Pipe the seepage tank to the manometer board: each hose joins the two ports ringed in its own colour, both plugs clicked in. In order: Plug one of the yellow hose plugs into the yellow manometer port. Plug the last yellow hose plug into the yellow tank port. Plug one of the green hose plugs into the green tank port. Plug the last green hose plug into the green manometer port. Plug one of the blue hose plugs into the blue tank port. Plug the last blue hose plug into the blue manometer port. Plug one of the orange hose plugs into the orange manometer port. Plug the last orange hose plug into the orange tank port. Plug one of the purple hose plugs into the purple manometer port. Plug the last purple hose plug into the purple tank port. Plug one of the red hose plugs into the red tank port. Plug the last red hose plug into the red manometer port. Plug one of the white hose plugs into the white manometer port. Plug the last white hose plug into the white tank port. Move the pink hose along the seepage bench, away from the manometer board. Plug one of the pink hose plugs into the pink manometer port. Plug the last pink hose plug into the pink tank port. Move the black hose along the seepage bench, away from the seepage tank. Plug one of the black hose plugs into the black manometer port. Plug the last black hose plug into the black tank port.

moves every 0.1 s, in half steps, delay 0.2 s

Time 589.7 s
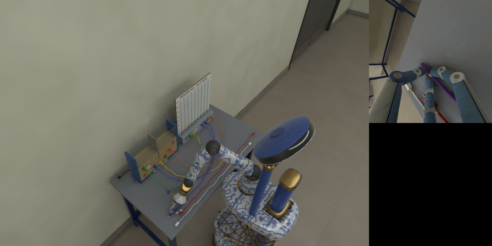C547 R469939454455574451550567554011t500480647i510502646m490502646e536823502

Rt500502498i494502499
Rm504504500
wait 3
R501484502
R502462506500504500500
R505438519500512500500t500499501i493499497m506501498
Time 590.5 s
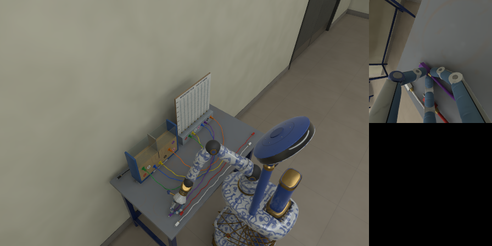C547 R469938454455574451551567555011t500482645i510504647m489505648e536822502

R510424534500518500500i490497496m509498497
R514418554497528500500i488496496m511496497
R516424570496534498500i487496496m512496497
R520446583493538498500i486496495m513497496
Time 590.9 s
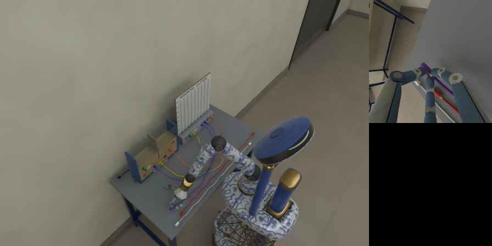C547 R470925460450574456556567549011t500481646i509505648m489505648e544814503

R523466593492542499500i485496494
R525476599492544499500
R526476600492544499500
R524478597493542501500
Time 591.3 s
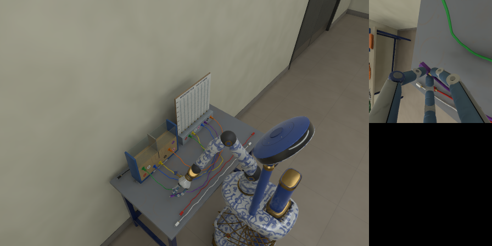C547 R475914478439572468567569526010t500481646i509503649m490504650e558803503

R523478596494542499500
R522478591494544499500
R520480590496544501500
R519480588496544501500
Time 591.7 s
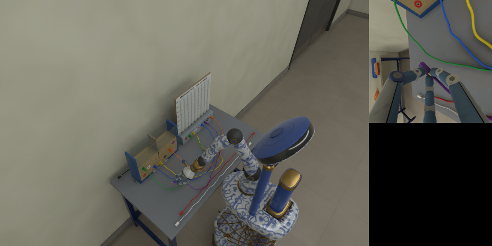C547 R480909502430571487571570496010t500481646i508503649m489503650e568797502

R519480588496544501500
R520478590497544503500
R519478594498544501500
R514476601503540497500
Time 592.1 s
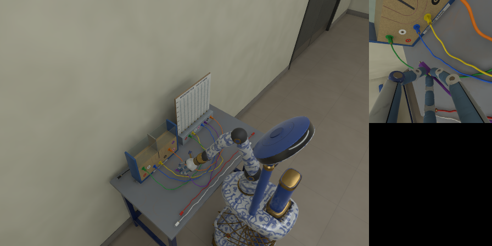C547 R484905519428570505566570474010t500481646i508503649m489503650e572795501

R512476608506536495500
R510476612508534494500
R509476610509532492500
R499484602509530492500
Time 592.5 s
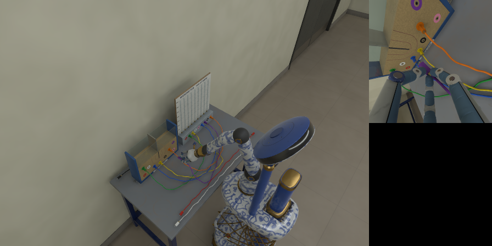C547 R488900542434570526558570457010t500481646i508503649m489503650e575794500

R489496593509524489500
R470512577509516489500
R458524556508508491500
R460524539506502495500
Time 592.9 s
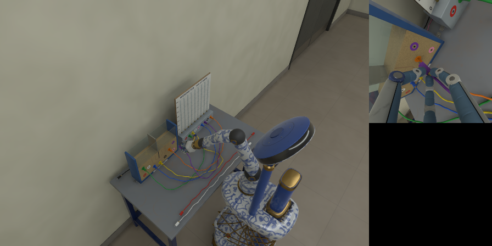C547 R487898563445572541553569450010t500481646i508503649m489503650e570796500

R468518527505500496500
R479510515
hold
R498500501
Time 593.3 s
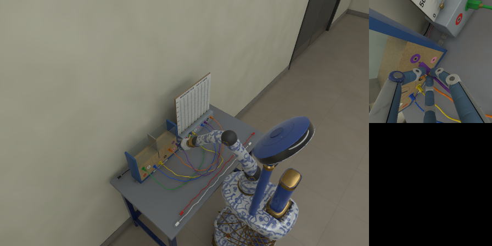C547 R480903571449573545555568451010t500481646i508503649m489503650e559803503

hold
hold
hold
hold
R493498504492498491500
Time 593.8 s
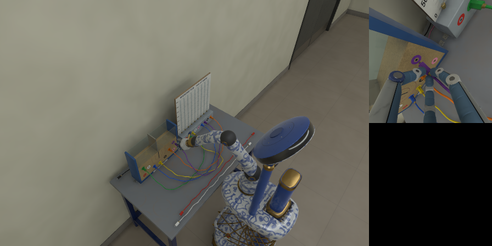C547 R479903571449573545555568452010t500481646i508503649m489503650e557803504

R485494507487496485500
R489492512489498491500
R492494506
R491496505
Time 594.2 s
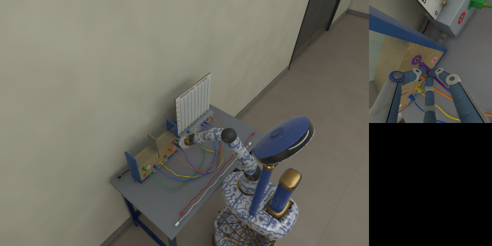C547 R477902572453579540560562449010t500481646i508503649m489503650e559804509

R492500506
R494500508
R492500506501500502500
R494502505509500511500
